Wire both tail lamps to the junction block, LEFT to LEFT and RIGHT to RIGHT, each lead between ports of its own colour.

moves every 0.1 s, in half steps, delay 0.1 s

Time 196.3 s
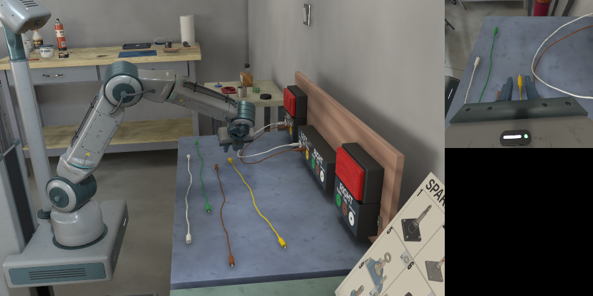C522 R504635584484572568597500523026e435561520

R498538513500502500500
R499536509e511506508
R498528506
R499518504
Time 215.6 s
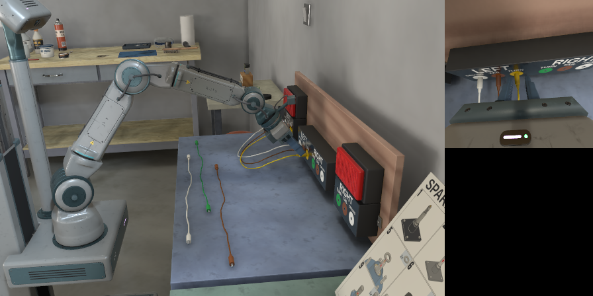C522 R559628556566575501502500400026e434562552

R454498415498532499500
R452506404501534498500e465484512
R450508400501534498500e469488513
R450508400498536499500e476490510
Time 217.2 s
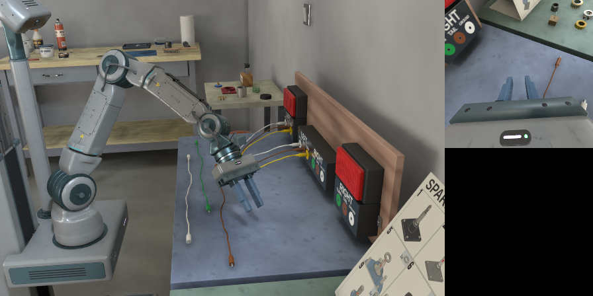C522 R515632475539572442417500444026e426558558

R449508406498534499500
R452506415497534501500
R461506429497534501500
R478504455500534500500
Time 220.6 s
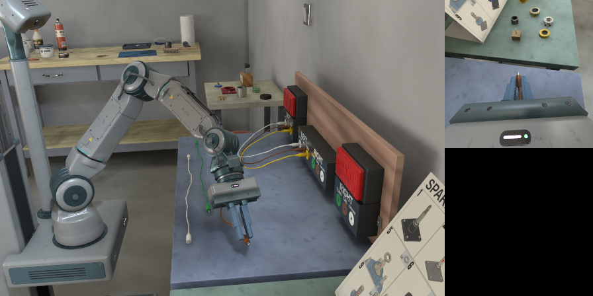C522 R510633450523571433405500468011e440565551

R549494524500462500500
R549496524500462500500
R547494523500462500500
R549494524501462498500
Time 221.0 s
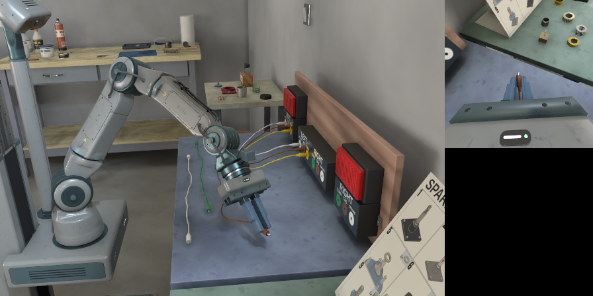C522 R521632455540571442418500442011e435560543

R549494524501462498500
R546494525500462500500
R547492528500462500500
R548492526501460498500
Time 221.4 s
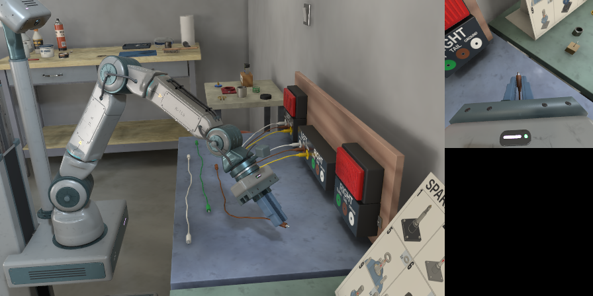C522 R531631460555571456438499422011e431557531

R546494525501460498500
R545494526501462498500
R545494529500462500500
R547496528500462500500
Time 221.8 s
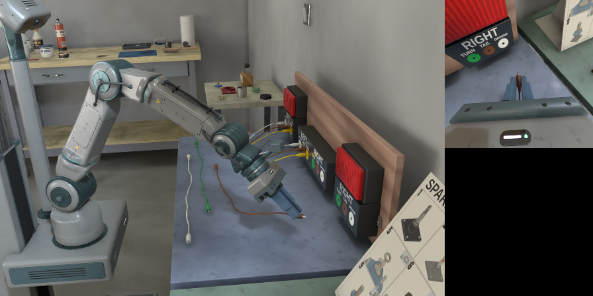C522 R541629465565571474463500407011e429557518

R546498525501462498500
R544504524501462498500
R543510518500466500500
R542514512500470500500
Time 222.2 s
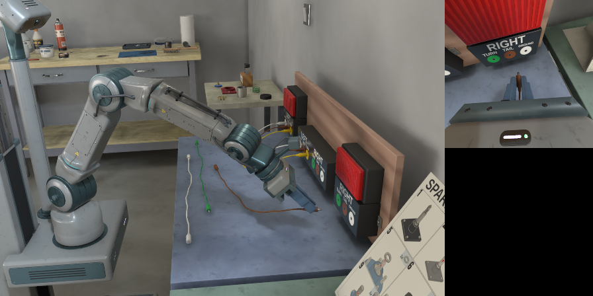C522 R551629471570571493490500400011e432562507

R534514507501480498500
R525510503501488498500
R515502503
R509500501
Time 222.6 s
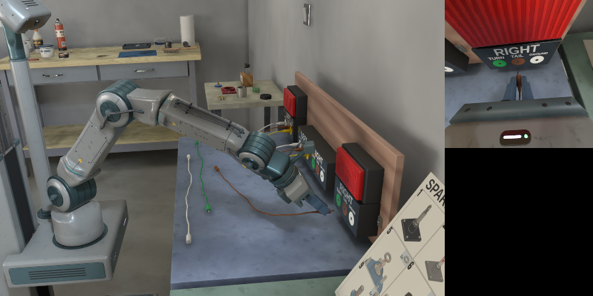C522 R559632472571571505506500400011e437568500

hold
hold
hold
R504498501
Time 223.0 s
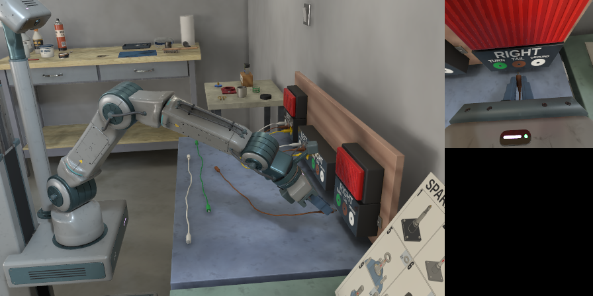C522 R560632473571571505507500400011e438569499

R510498500
R516496499
R518496498
R518496498
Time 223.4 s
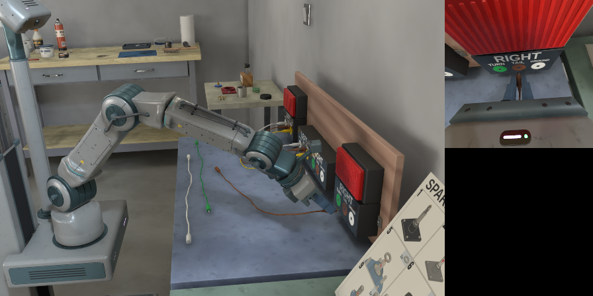C522 R563631472571571505507500400011e440570500

R517498500
R516500501498500499500
R518500503499500497500
R522500503501500496500
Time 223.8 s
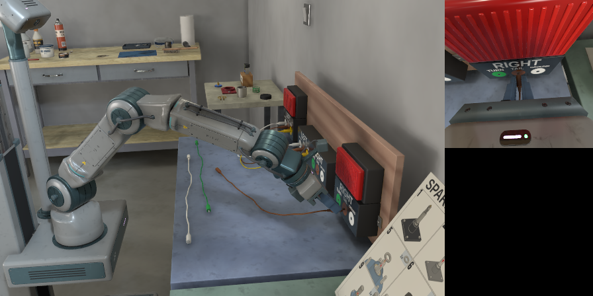C522 R565631472570571505507500400011e443573500

R529500503500500493500
R531500504
R533500506
hold
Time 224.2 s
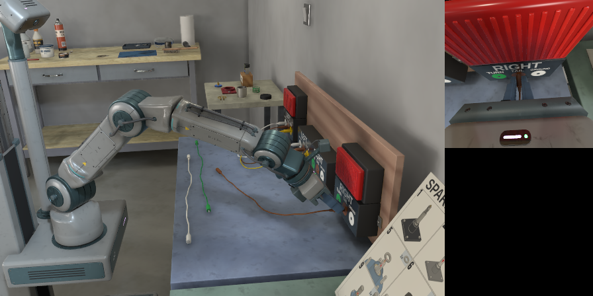C522 R567631472570571505507500400011e444574499

R527500504
hold
hold
R516500501499500494500
R504500498499500497500
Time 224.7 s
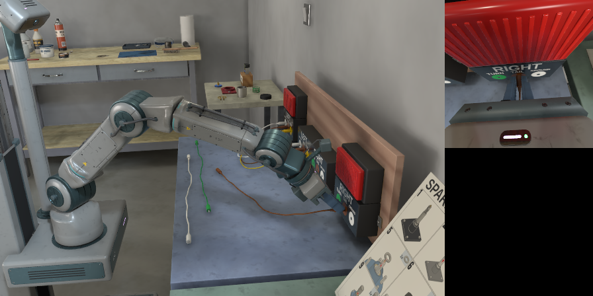C522 R567631472570571505507500400011e445575500

R501500498
R498500496
R498500499500500500500
R498500499
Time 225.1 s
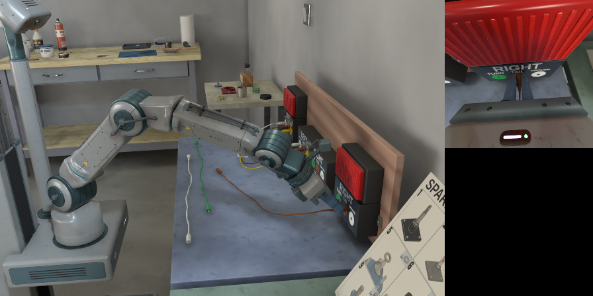C522 R567631472570571505507500400011e444574500

R498500499
hold
R498500496500500500515
R499500497
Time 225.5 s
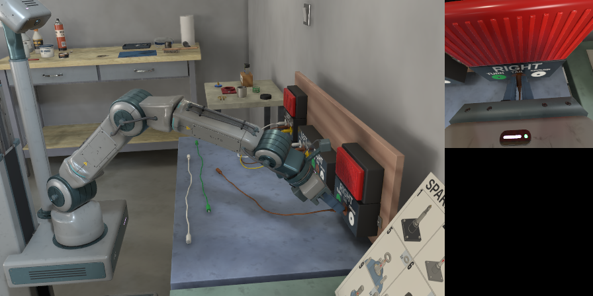C522 R567631472570571505507500400011e444574500

hold
R502500501
R502500501
R502500504
